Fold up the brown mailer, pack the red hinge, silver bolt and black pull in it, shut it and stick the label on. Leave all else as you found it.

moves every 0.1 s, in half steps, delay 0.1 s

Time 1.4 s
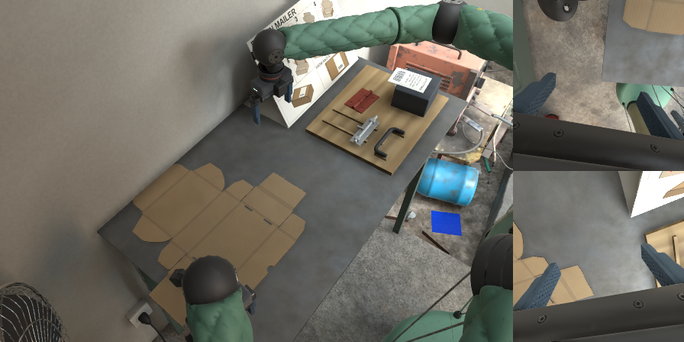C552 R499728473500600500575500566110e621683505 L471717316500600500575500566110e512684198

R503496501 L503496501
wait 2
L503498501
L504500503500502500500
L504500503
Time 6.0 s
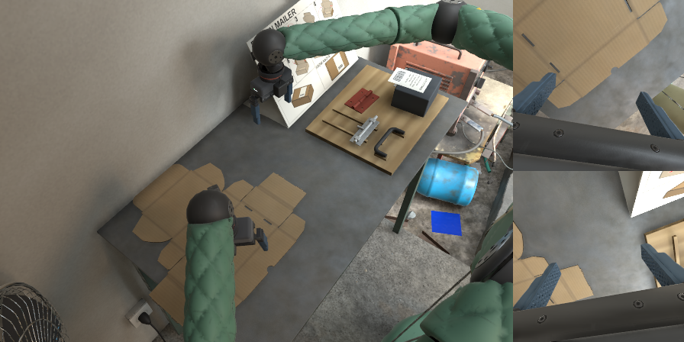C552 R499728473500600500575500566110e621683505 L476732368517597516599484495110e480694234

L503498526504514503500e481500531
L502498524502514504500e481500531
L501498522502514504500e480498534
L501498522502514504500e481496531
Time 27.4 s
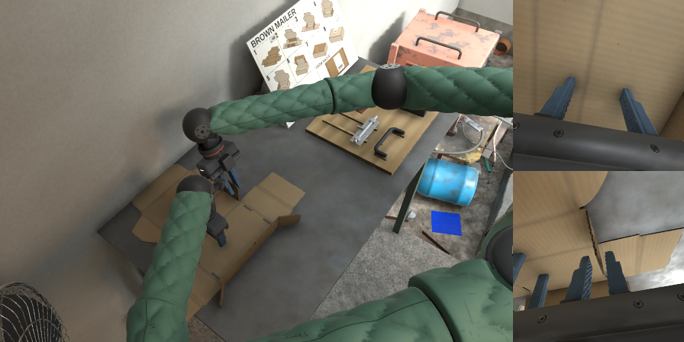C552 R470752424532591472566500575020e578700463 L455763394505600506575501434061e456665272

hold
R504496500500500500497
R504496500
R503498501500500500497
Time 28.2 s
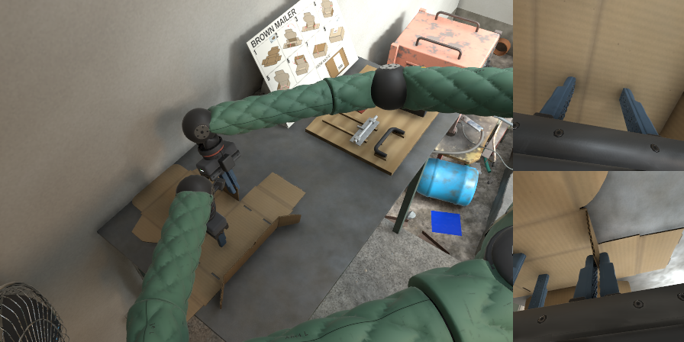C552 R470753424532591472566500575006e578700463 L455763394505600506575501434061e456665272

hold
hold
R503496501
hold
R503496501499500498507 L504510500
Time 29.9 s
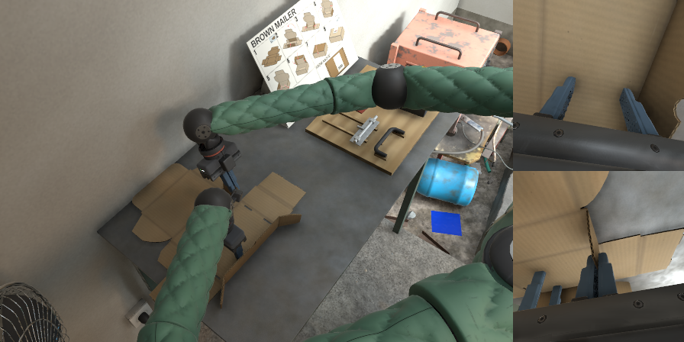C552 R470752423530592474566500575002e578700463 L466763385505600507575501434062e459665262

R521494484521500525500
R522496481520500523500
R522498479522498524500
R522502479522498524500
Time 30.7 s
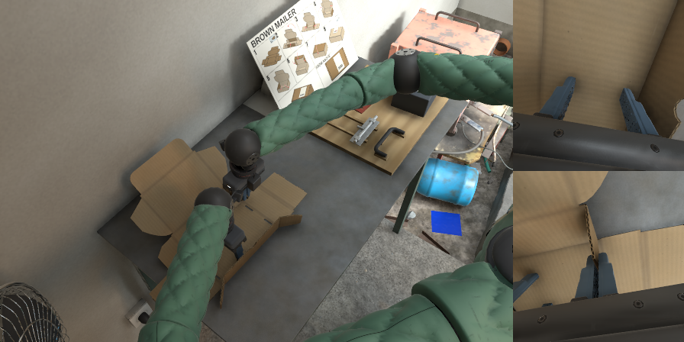C552 R477753418491599508566500575003e590700477 L466763385505600506574500433062e459665263

R520522482520500523500
R516524484521498525500
R516526487521498525500
R512528489519498522500
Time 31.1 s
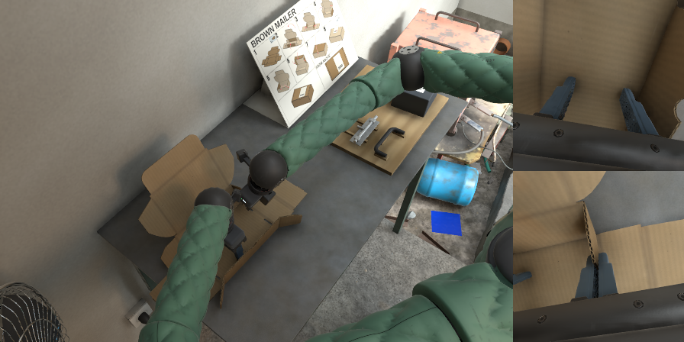C552 R480756415470592527566500575003e594701480 L466763385505600506574501433062e459665263

R507538492512498514500
R503542496e502518492
R500532500e499512494
Re499510494
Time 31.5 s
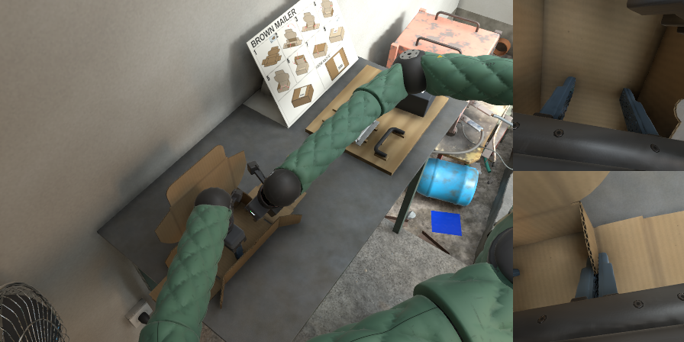C552 R482762414464588532566500575003e595703479 L466763385505600506575501433062e459665263

hold
hold
L502484499502490499500
L503454496502482495497e502482487
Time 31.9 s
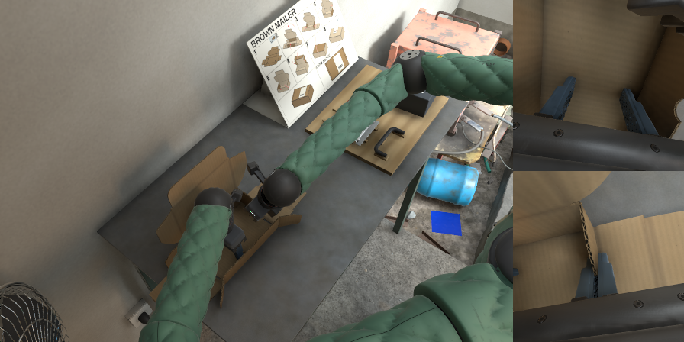C552 R482762414464588532566500575003e595704480 L466762385505600506576500435062e459665262

L498438488501474490500
L493446474501468486500
L492454468500466484497
L491456466499466485500
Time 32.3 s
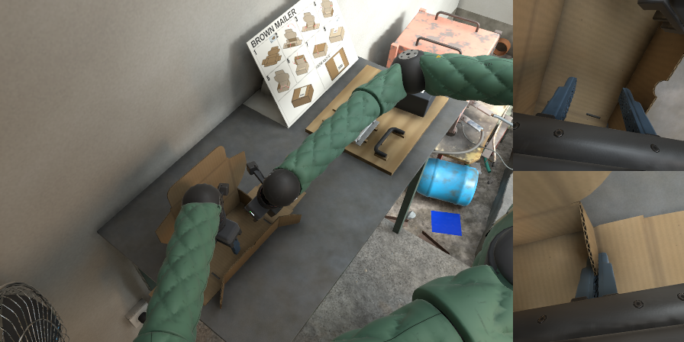C552 R481762414464588532566500575003e595703480 L464752381512599508587493451056e461661257

L491458466499466485497
L491462464500466484500
L496468459500466484497
L503474455499466485500
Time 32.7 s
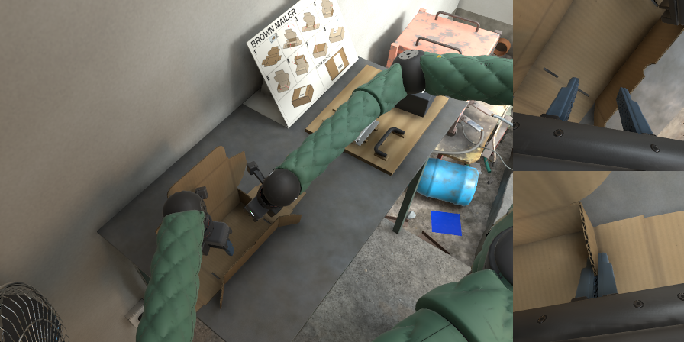C552 R481762414464588532566500575003e595703480 L462744373521597512595483474050e465659247

L512484452498466483497
L519494451498466483500
L520498450499466485497
L520500450500466484500
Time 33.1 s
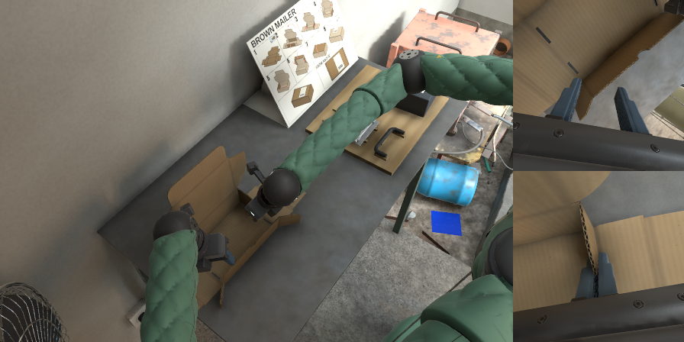C552 R481762414464588532566500575003e595703480 L464742363529594517596471500044e471656235

L521502452500466484497
L521502452498466483500
L521500452498466483497
L520504453500466484500
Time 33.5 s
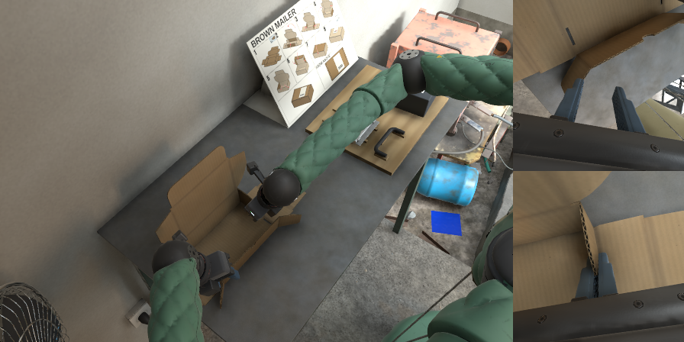C552 R481762414464588532566500575003e596703480 L468742352534590525588460524038e479654224

L521514459500466484497
L518526467499468485500
L512540484499466485497
L507546501499466485500
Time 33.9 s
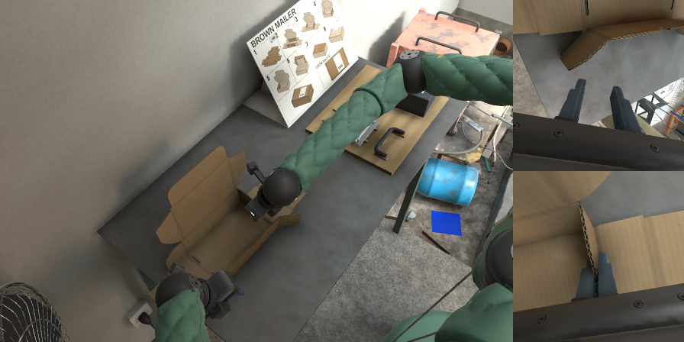C552 R481762414464588532566500575003e596704480 L472747344538586534574450545032e486651215

L507552508499466482497
L500546512499468485500
L473528513500480491497
L446508518
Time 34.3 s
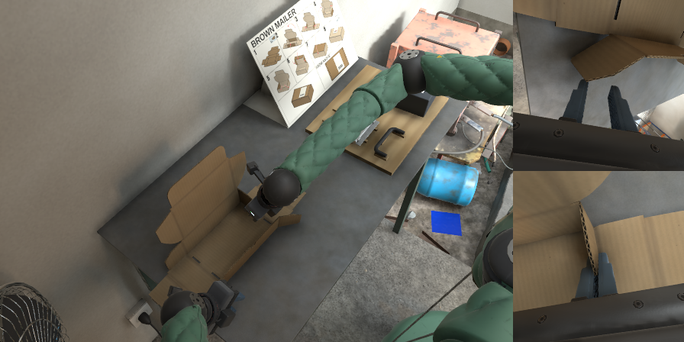C552 R481762414464588532566500575003e596703480 L471757346538582542555443561026e485652216

L434496525500498500497
L439492531
L450492541501500502497
L463494550
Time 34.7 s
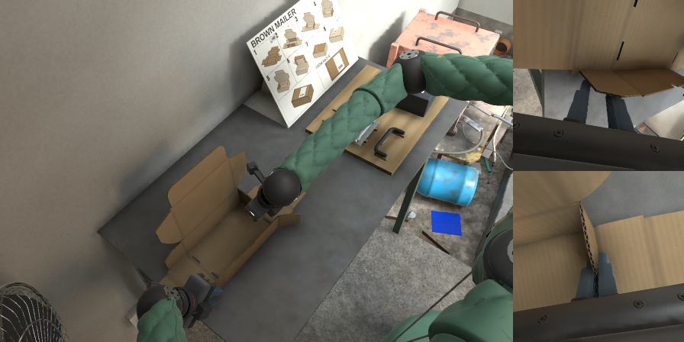C552 R481762414464588532566500575003e596703480 L458757351538582543554443562020e480655222

L483496557500500500497
L500496562e463512552
L518498561501500502497
L533496555
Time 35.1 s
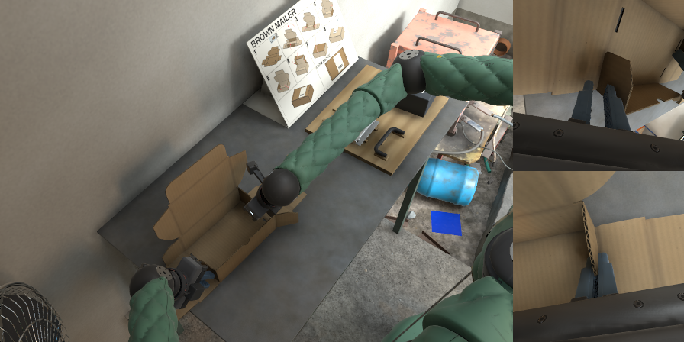C552 R481762414465588533567499574003e595703480 L454757362538582543554443562011e474658231

L548500546500500500497
L556502544
L562508539504498500497
R496516477494496501507 L560508531
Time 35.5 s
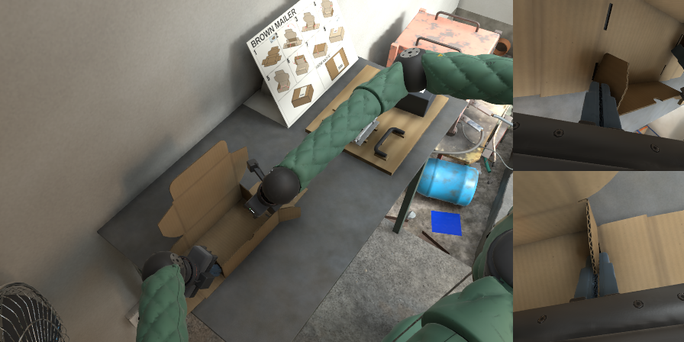C552 R482762417466587535568497573004e596703480 L462757367538583540556445562000e472658235

L546508525
R501516493496496500507 L509500509
L466488517507498505500
L430482530511500512500
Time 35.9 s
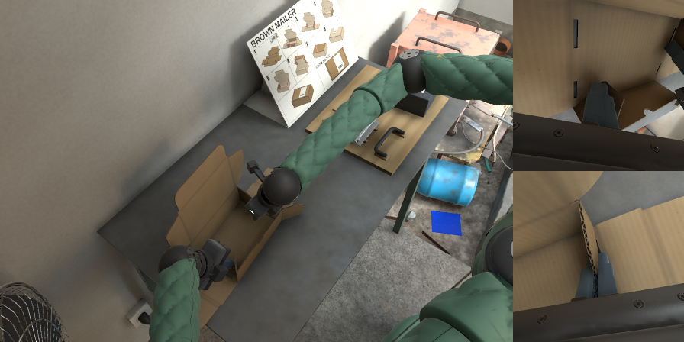C552 R481762415464588532566500575003e596703480 L466758372537582543555443561000e471659236

L413484512513500516500
R502514495497500499500 L406488483516500516500
L410494456516500516500
L416494450513500516500
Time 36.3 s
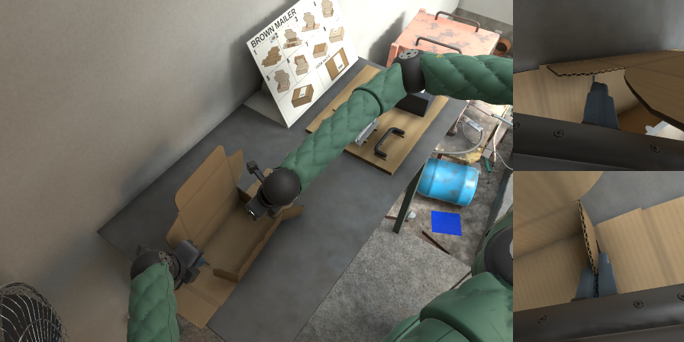C552 R481762415464588533566499575003e595703480 L447755372529581551561443555000e471659236

L412494457510498510500
L415496478508500502500
L420498517505502493500e466512555
L440500553501502486500
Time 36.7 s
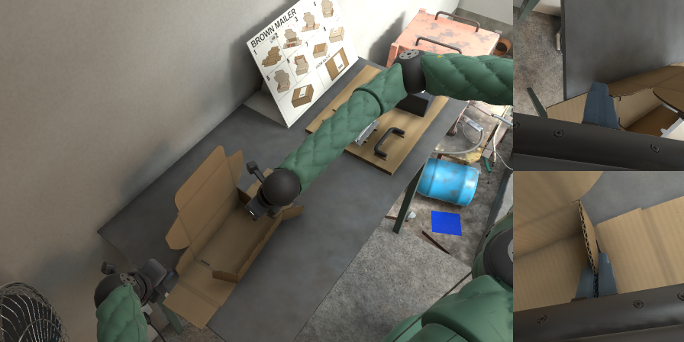C552 R481762414464587532566500575003e596703480 L428755365525578557564442551000e473659233

L483498578499502482500
L532504571499502482500
L553504526500502488500
L551502472501500497500
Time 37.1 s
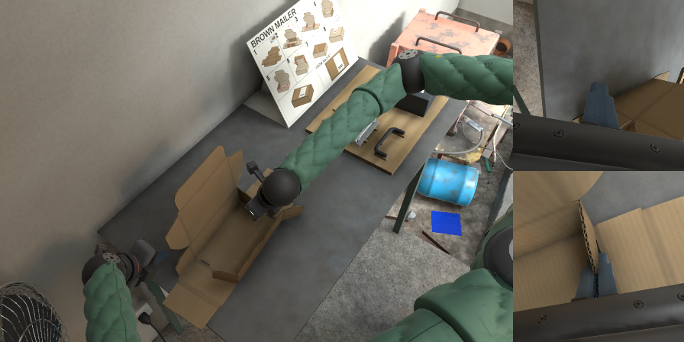C552 R481762414464587532566500575003e595703480 L428756378536574556557434550000e466663246

L553498455502498508500
L557494467502498517500
L560496490504498520500
L561498507504498520500
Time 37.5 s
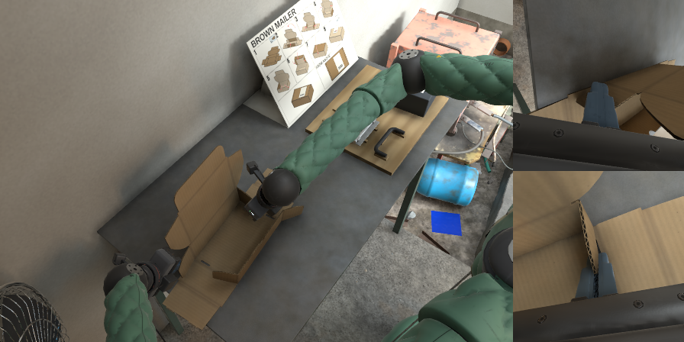C552 R481762414464587533566499575003e596703480 L437756371530576558561438549000e470660238

L559500529503498521500
L553504546501498522500
L535502556499498514500
L522500556e471508548
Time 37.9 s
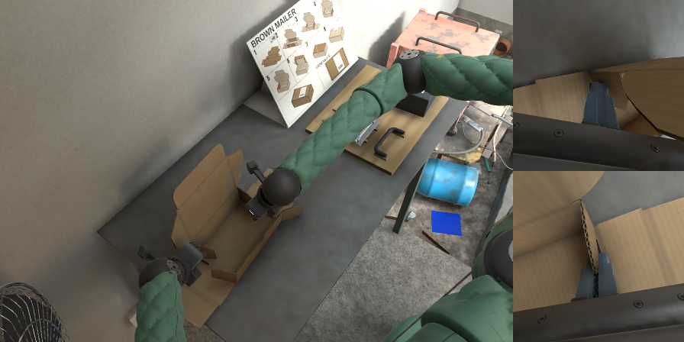C552 R481762414464588532567500575003e596703480 L448756377517576562568445548000e472659234

L508500552
L497500545
R504516495499496498507 L497500527
L503494510496502502500
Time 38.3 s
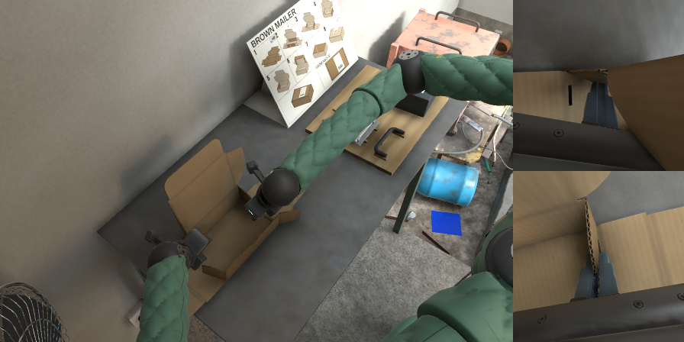C552 R481762414464587532567500574004e595704480 L449757387517577562568446549000e468661241

L521474475493500504500
L537450448487498505500
L531430440477496508500
L511428446467494511500
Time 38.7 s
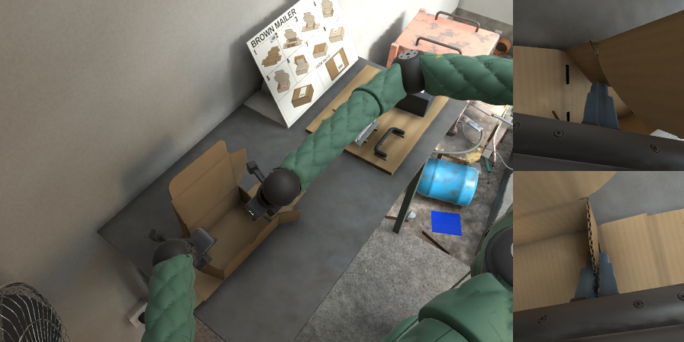C552 R481762414463587532567501575004e596704480 L454748379513582555570453554000e472657234

L482444442463494511500
L457468435463494511500
L443492429465494510500
L436508426464494513500
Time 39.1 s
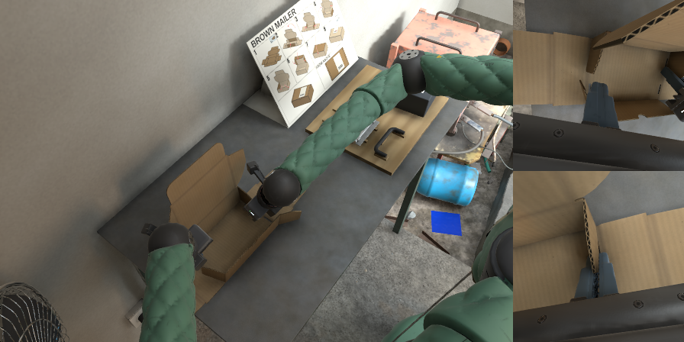C552 R481762414463587533567500575004e595703480 L446741365503595532570475567000e475655230

L436516426464494513500
L434520426463494511500
L436532433463494511500
L439546442464494513500e473506538
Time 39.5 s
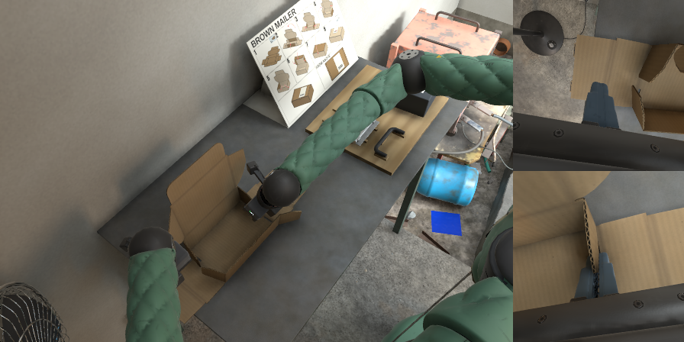C552 R481762414464587533567500575004e595703480 L432746350494600507568499573000e474655231

L447560454464494513500
L456562465466494512500
L475542479479496507500
L491514491
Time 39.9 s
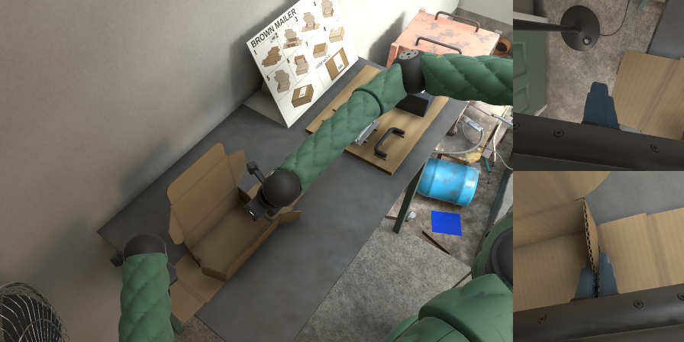C552 R481762414464587533567500575004e595703480 L423758343487598485565520574000e469657240

L500498496498500501500
hold
L504500503
L508514511
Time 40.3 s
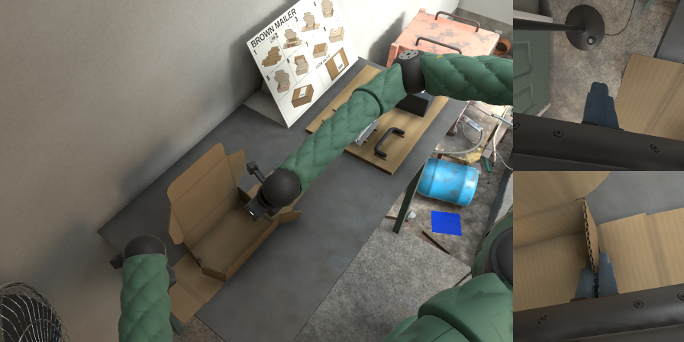C552 R481762414464587533567500575004e595703480 L423758342486598484565521573000e469657240

L514524517498498501500
L513522516
L509514509
L507506505
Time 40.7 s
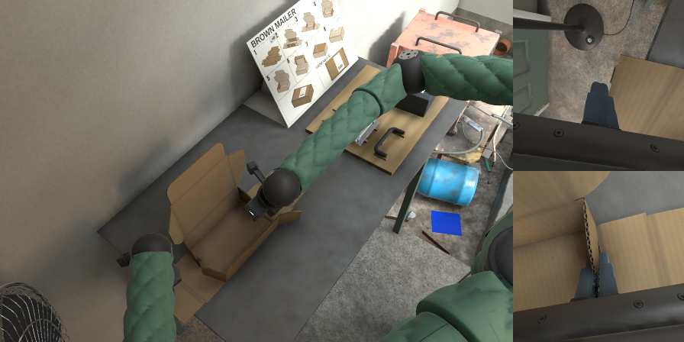C552 R481762414464587533567500575004e595703480 L425763345486598483564522574000e467659243

L508500507
L509496509
L509494509
L509488509
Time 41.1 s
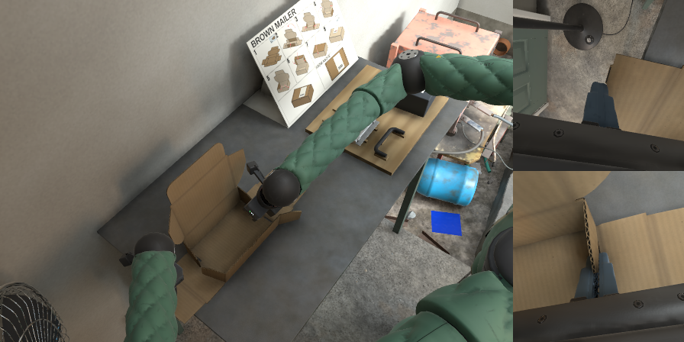C552 R481762414464587533567500575004e595703480 L425764346486598483564522574000e466659244

L509478509502500499500
L510470510508500493500
L511468512514500488500
L517466518521502484500
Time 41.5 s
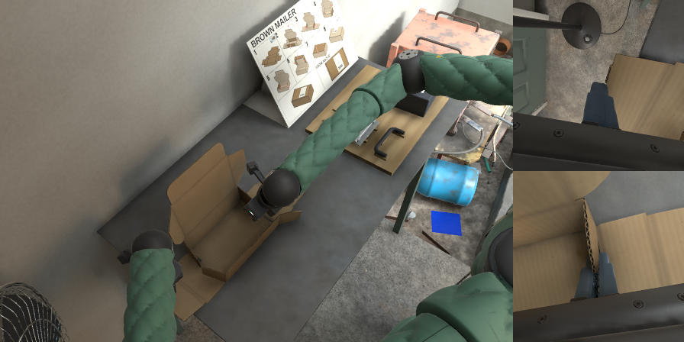C552 R481762414464587533567500575004e595703480 L426759347490599487564516575000e468658242

L518464520525502479520
L519460522528500476500
L519458522529500475540
L521456525530500476540
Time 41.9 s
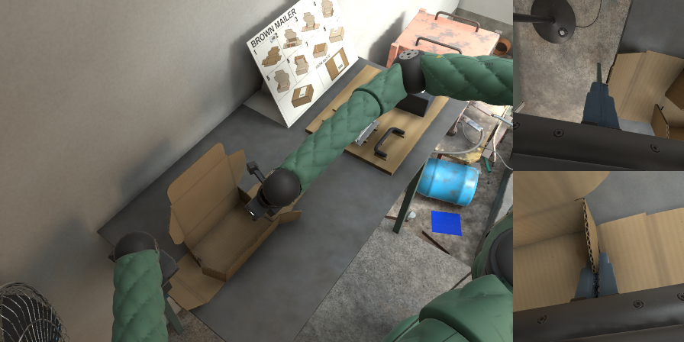C552 R481762414464587533567500575004e596703480 L429752350504600503565496576010e470657237

L527458528530500476540
L527466528529500475530
L524478528529500475500
L520494523530500476500
